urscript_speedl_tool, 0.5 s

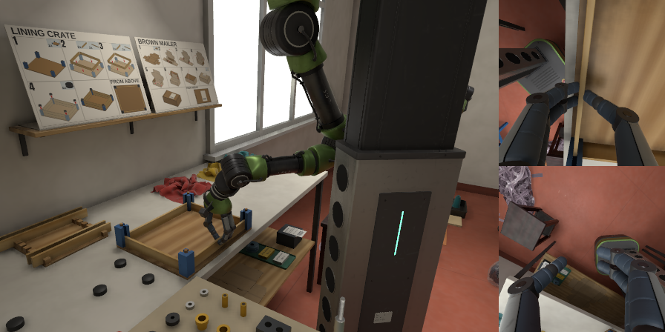R 730 305 1232, -1 100 3, 15 3 -99, 44, tips 0 -31 146, 12 30 146, -12 30 146. L -80 510 857, 5 100 -3, -85 6 52, 2, tips 0 9 144, 12 -10 146, -12 -10 146. Base. Camera 553, 1 31 95, 100 -2 0

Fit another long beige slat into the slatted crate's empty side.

speedl(in_tool([0.000, 0.000, 0.000, 0.00, 0.00, 0.00]), a=5) # right
rq_move(166) # right
set_thumb([0.000, 0.000, 0.000]) # right
set_index([0.000, 0.000, 0.000]) # right
set_middle([0.000, 0.000, 0.000]) # right
speedl(in_tool([-0.001, -0.002, 0.000, 0.00, 0.00, 0.00]), a=5) # left
rq_move(241) # left
set_thumb([0.000, 0.027, 0.011]) # left
set_index([0.000, -0.031, 0.013]) # left
set_middle([0.000, -0.031, 0.012]) # left
set_base([0.000, 0.000, 0.000])
